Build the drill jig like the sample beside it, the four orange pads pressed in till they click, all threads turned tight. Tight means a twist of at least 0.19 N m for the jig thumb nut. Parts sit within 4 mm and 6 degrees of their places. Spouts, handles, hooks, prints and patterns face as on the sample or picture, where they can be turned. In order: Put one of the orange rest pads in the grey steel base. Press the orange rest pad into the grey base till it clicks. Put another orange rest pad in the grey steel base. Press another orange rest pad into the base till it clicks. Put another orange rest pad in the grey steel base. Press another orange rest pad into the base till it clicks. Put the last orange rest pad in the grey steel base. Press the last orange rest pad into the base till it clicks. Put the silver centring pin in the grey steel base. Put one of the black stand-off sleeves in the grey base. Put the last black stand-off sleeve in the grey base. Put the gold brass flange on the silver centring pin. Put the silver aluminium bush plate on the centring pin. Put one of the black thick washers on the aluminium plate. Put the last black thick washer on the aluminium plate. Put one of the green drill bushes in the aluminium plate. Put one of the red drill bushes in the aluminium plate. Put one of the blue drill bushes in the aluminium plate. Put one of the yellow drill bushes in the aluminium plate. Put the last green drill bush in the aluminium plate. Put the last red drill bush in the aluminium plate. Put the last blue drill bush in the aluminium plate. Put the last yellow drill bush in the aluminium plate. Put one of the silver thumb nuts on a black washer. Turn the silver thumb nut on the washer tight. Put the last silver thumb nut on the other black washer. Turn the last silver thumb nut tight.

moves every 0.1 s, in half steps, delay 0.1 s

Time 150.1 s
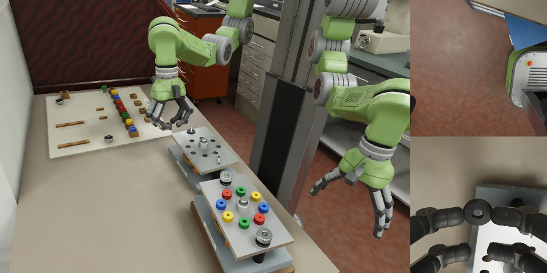C532 R480608430507599489583500556020t519481630i518518630m482515629r482485630e511568502 L584614366500600500436500577126t518574647i518426647m482426647r482574647e592574439

R567482430500540500500t500505499i500493497r500503499
R568484433498538499500
R563484437498538499500
R555486444497540501500t500505497
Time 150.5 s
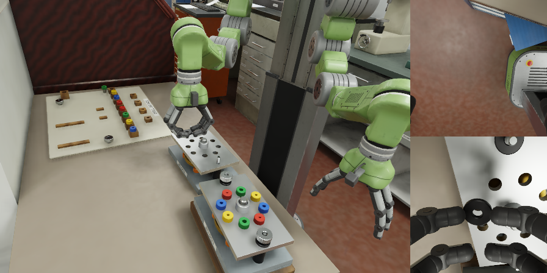C532 R494605415504599488595500530020t519482632i518518630m482513628r482487629e515568493 L584614366500600500436500577126t518574647i518426647m482426647r482574647e592574439

R548488451499540502500
R542490457500538500500
R545492457498528499500
R547494453498520499500
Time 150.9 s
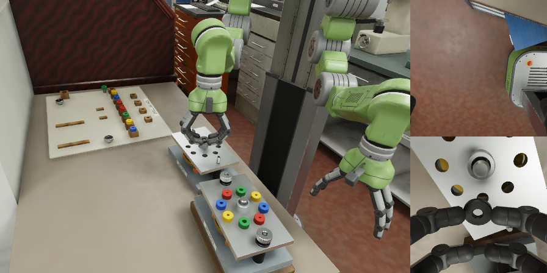C532 R504602404500599488600501503020t519482631i518518631m482512628r482488629e519566484 L584614366500600500436500577126t518574647i518426647m482426647r482574647e592574439

R544502458498514499500
R536506470500508500500
R520514486500504500500
R505516498i500494497r500499500
